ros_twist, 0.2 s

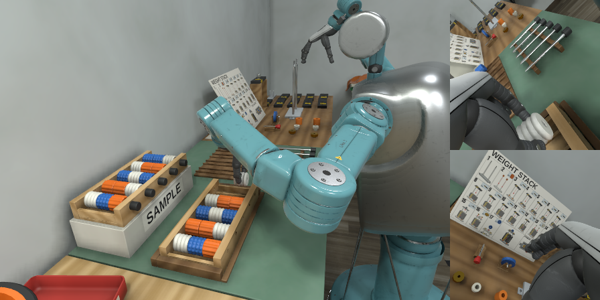R 440 -281 316, 0 0 -100, 100 0 0, 96, tips 15 -12 123, 21 106 124, 4 106 125. L 399 360 85, 0 0 -100, -30 95 0, 16, tips 15 -26 124, 16 -70 125, 6 -45 63. Base. Camera -10 939 447, 58 -73 -37, -80 -60 -7

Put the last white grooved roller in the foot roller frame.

right_twist: {linear: {x: 0.000, y: 0.000, z: 0.000}, angular: {x: 0.00, y: 0.00, z: 0.00}}
right_gripper: {position: 0.096}
right_thumb: {thumb_x: 0.000, thumb_y: 0.000, thumb_z: 0.000}
right_index: {index_x: 0.000, index_y: 0.000, index_z: 0.000}
right_middle: {middle_x: 0.000, middle_y: 0.000, middle_z: 0.000}
left_twist: {linear: {x: -0.002, y: 0.001, z: 0.001}, angular: {x: 0.00, y: 0.00, z: 0.00}}
left_gripper: {position: 0.001}
left_thumb: {thumb_x: 0.000, thumb_y: 0.000, thumb_z: 0.000}
left_index: {index_x: 0.000, index_y: 0.000, index_z: 0.000}
left_middle: {middle_x: 0.000, middle_y: 0.000, middle_z: 0.000}
cmd_vel: {linear: {x: 0.000, y: 0.000}, angular: {z: 0.00}}
